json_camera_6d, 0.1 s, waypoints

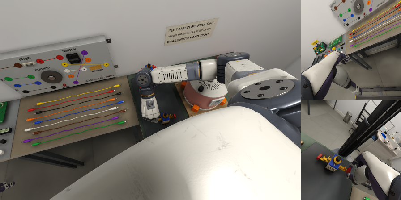R 16 88 723, 0 50 87, 23 85 -48, 5, tips 15 34 124, 16 62 125, 6 45 62, -10 42 56, -22 41 51. L -465 343 488, 0 50 87, 56 72 -41, 96, tips 15 12 123, 21 -106 124, 4 -106 125, -13 -107 122, -28 -104 102. Base. Head -34 60. Camera 1526, 0 -50 -87
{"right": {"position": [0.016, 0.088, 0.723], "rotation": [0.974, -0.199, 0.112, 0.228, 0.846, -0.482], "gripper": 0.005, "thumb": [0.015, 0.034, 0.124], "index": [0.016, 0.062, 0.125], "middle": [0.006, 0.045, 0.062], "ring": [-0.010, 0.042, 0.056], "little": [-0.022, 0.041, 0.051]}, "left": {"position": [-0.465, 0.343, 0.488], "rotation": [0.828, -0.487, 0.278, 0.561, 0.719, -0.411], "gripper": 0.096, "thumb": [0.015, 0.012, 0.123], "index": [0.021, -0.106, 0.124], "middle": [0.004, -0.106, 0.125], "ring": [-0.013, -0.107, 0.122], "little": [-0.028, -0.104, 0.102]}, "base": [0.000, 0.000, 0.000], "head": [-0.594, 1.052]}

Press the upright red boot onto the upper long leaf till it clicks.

{"right": {"position": [0.019, 0.093, 0.719], "rotation": [0.959, -0.246, 0.140, 0.283, 0.833, -0.475], "gripper": 0.000, "thumb": [0.017, 0.052, 0.117], "index": [0.018, 0.046, 0.119], "middle": [0.006, 0.045, 0.062], "ring": [-0.010, 0.041, 0.057], "little": [-0.021, 0.041, 0.051]}, "left": {"position": [-0.465, 0.343, 0.488], "rotation": [0.828, -0.487, 0.278, 0.561, 0.719, -0.411], "gripper": 0.096, "thumb": [0.015, 0.012, 0.123], "index": [0.021, -0.106, 0.124], "middle": [0.004, -0.106, 0.125], "ring": [-0.013, -0.107, 0.122], "little": [-0.028, -0.104, 0.102]}, "base": [0.000, 0.001, 0.000], "head": [-0.596, 1.050]}
